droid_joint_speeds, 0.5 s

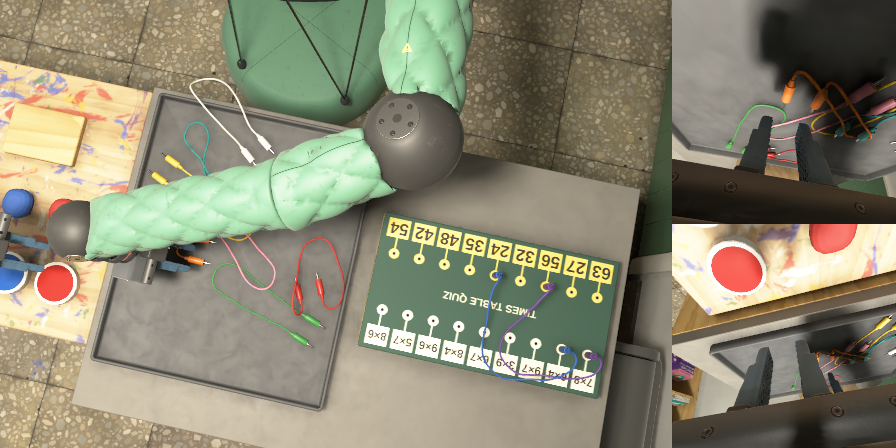R joints 97 74 -104 107 -66 61 127, 726 -410 112, 12 52 -85, -98 22 0, 26. L joints 101 -3 -113 85 -86 98 -18, 723 -179 72, 11 52 -85, -98 22 0, 26. Torso joints 579. Base. Camera 801 86 1137, -13 0 -99, -1 100 0

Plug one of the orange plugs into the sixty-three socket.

[0.00, 0.00, 0.00, 0.00, 0.00, 0.00, 0.00, 0.77, 0.00, 0.01, 0.00, 0.01, 0.00, 0.00, 0.00, 0.77, 0.000, 0.000, 0.000, 0.000]
